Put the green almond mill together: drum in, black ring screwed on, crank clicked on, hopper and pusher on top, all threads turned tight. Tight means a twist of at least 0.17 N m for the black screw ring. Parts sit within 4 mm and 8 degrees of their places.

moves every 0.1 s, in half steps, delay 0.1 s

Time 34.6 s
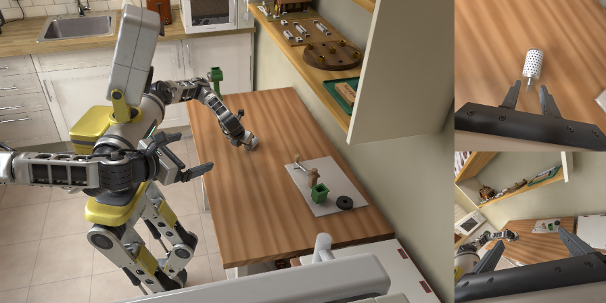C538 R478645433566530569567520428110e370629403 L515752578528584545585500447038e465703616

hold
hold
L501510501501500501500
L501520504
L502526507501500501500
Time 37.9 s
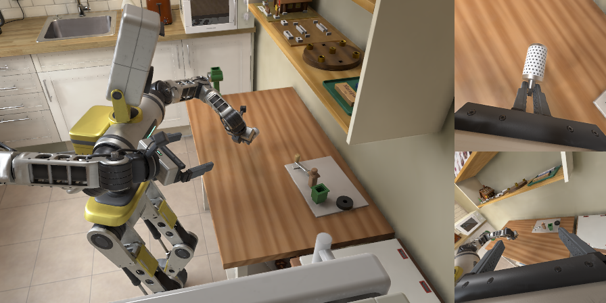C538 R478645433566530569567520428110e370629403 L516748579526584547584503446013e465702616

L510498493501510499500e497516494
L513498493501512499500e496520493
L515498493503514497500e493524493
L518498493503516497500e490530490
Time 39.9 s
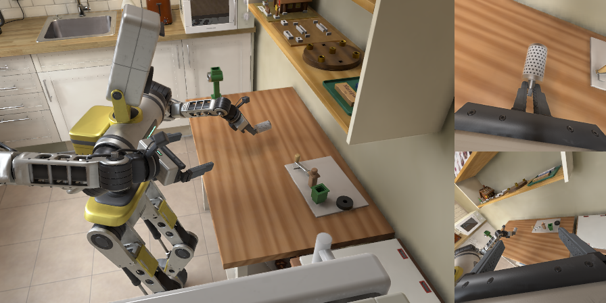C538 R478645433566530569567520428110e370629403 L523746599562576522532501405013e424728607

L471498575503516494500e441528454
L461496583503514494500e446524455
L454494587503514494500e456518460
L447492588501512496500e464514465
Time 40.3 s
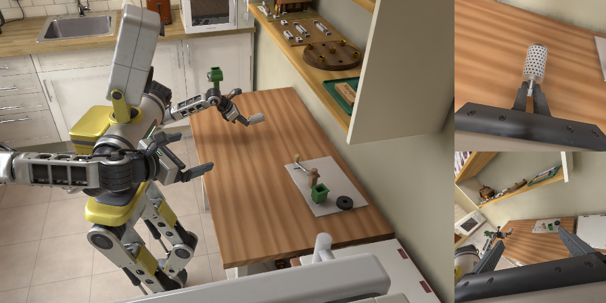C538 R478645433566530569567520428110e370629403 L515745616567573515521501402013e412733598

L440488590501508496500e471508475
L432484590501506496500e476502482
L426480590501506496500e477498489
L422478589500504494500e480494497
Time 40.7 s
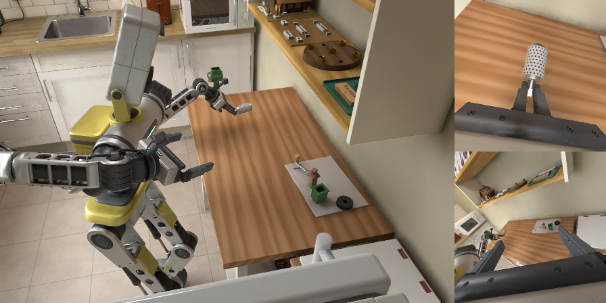C538 R478645433566529569567520428110e370629403 L500742635570571511516500401013e407734594

L418474584500502494500e479488505
L415468579501500496500e477484509
L413464572501498496500e479478513
L413462566501498496500e476476516
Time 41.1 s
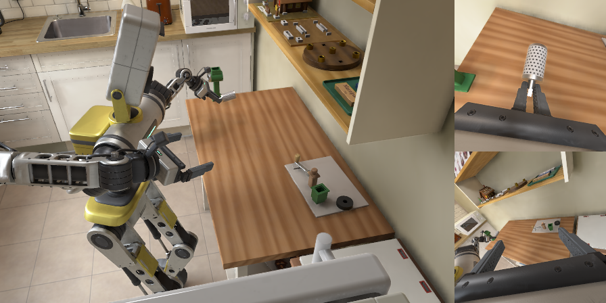C538 R478645433566529569567520428110e370629403 L482736653573568511515500401013e402730596

L416460560e478472517
L421460552500498497500e478470517
L426458545500496497500
L431460539500496497500
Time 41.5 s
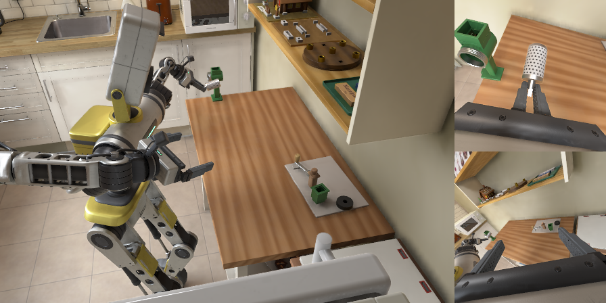C538 R478645433566530569567520428110e370629403 L464727664574566512517500401013e397724599

L440464530501496499500
L448468525501498499500
L455470520500498497500
L465476516
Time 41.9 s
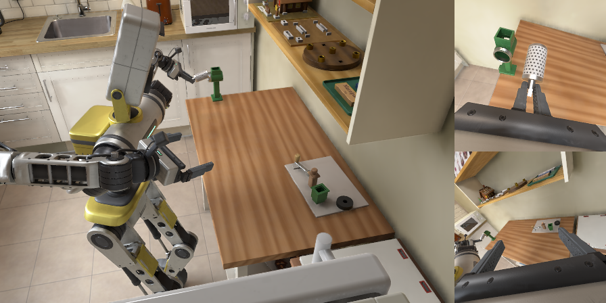C538 R478645433566529569567520428110e370629403 L452719670575565514518499402013e393718602

L476482510
L486490506500498500500
L493496502
hold
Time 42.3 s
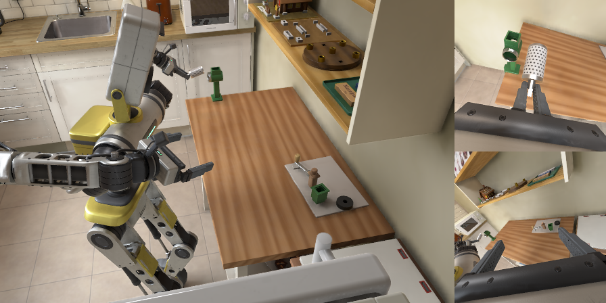C538 R478645433566529569567520428110e370629403 L449717672575565514519499402013e392716602

hold
L499508510500500506500
L497518523499500510500
L496526533499500516500
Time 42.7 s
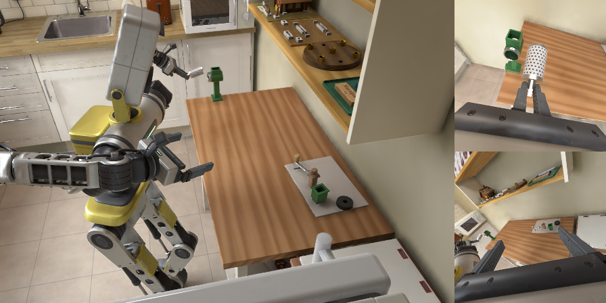C538 R478645433566529569567520428110e370629403 L448719674573567514519499402013e392715604

L496530535499498518500
L496532538497498520500
L495532540497498520500e523480531
L493532541497500520500e533486529
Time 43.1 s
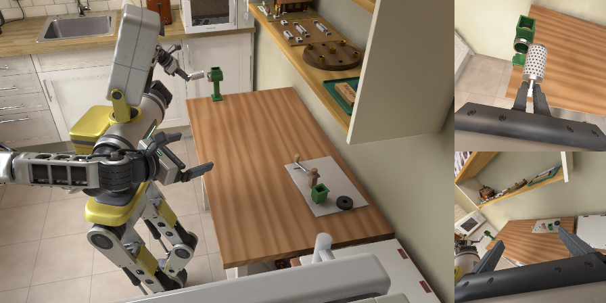C538 R478645433566529569567520428110e370629403 L447726682562577513520500402013e395709610

L496532538499500518500e531484528
L506524531499500516500
L516514524499498510500
L520506514
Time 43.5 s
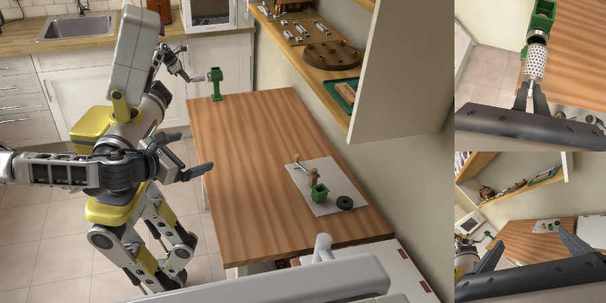C538 R478645433566530569567520428110e370629403 L448731689553584512520501402013e402706616

L518502507
L516500504
L516500501
L524498504
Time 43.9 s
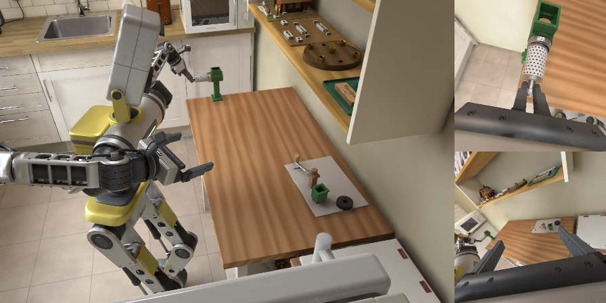C538 R478645433566530569567520428110e370629403 L452732690552584512520501402013e404705617

L535498507
L545498508
L550500509
L547500509
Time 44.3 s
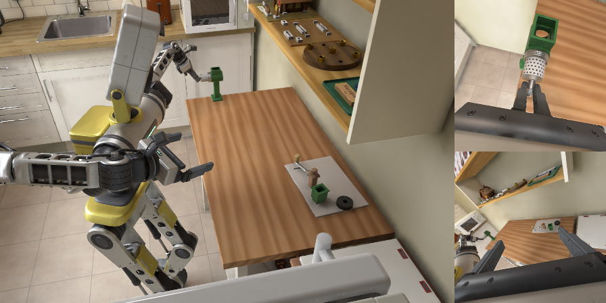C538 R478645433566530569567520428110e370629403 L461731692552584512520501402013e409704620

L540500508
L528498505
L518498504
L509500503
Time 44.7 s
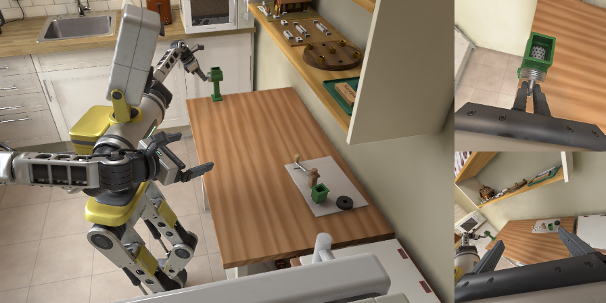C538 R478645433566530569567520428110e370629403 L468731693552584512520501402013e413702622

hold
hold
hold
L500498500500500500516
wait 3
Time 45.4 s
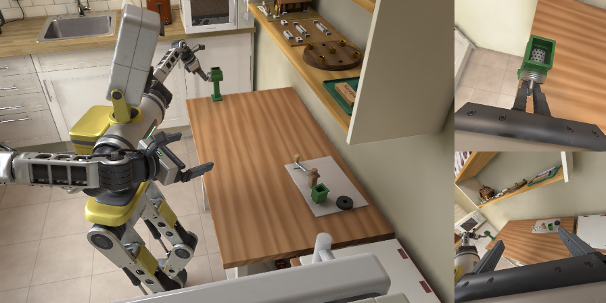C538 R478645433566530569567520428110e370629403 L468731693552584512520501402013e413702622

hold
hold
hold
hold
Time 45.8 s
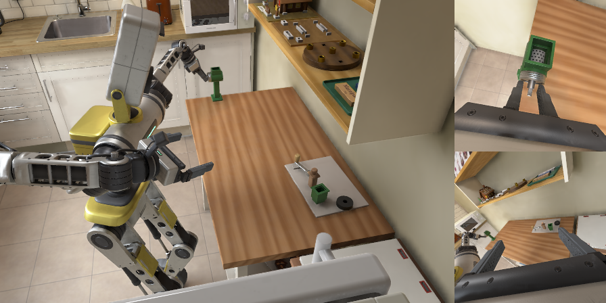C538 R478645433566530569567520428110e370629403 L468731693553584512520501402029e413702622

hold
hold
L491488497
L483474495e493498499
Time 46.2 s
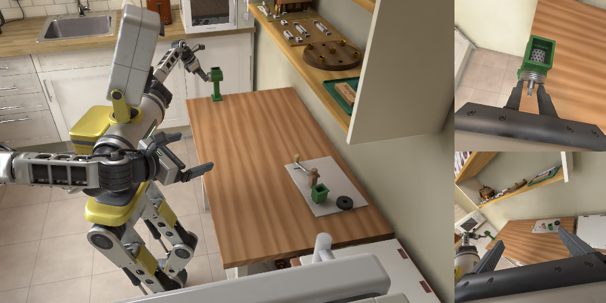C538 R478645433566530569567520428110e370629403 L468730693553584512520501402029e413702622

L476462493500498503500e496500499
L474462492499496507500e499500499
L476470485496486510500e491506494
L480482475492476509500
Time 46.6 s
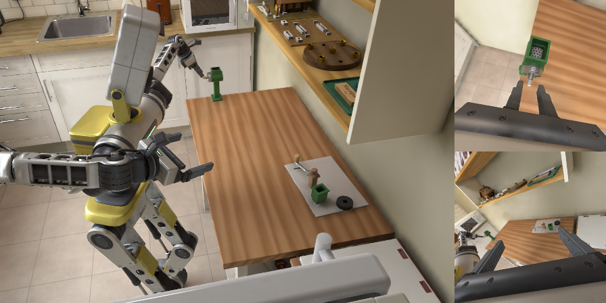C538 R478645433566529569567520428110e370629403 L462723691548587514525501403029e411702621

L488500466489470503500
L497512460487466499500
L508518460484466496500
L515520464484466493500
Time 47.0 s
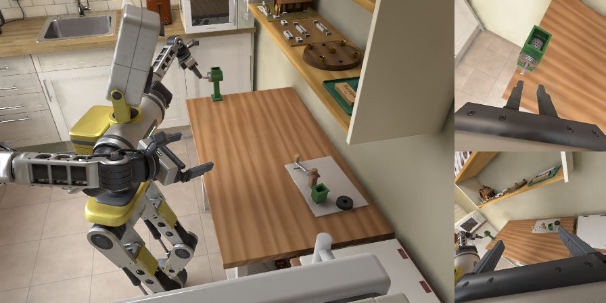C538 R478645433566530569567520428110e370629403 L461724683544588517548492413029e407708617

L522520469484466493500
L528520471484466493500e498520487
L532518476484466493500
L535520478484466493505
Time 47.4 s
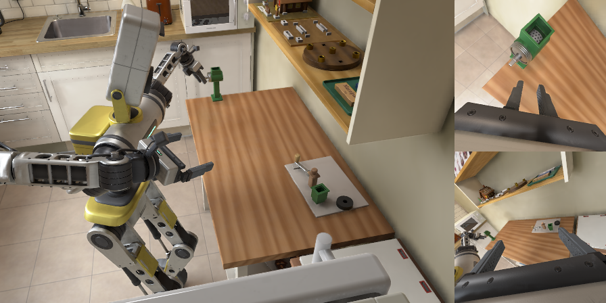C538 R478645433566530569567520428110e370629403 L467728677545588518568480429029e407714614

L541520481484466493500
L546520484484466493505
L547518487484468493500
L544516490486470495500
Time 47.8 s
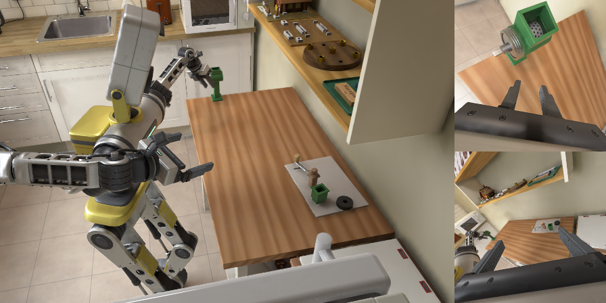C538 R478645433566530569567520428110e370629403 L477733673544587520582469452039e411717613

L538512492489476494500
L530510495493482496500
L514506497496490499500
L504500499499496499503
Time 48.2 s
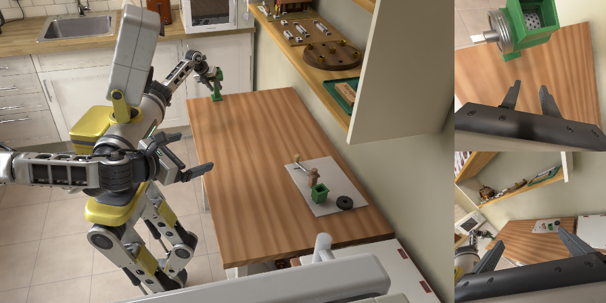C538 R478645433566530569567520428110e370629403 L483735672544588520587465466039e415719613

hold
hold
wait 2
B500500498
B500500490
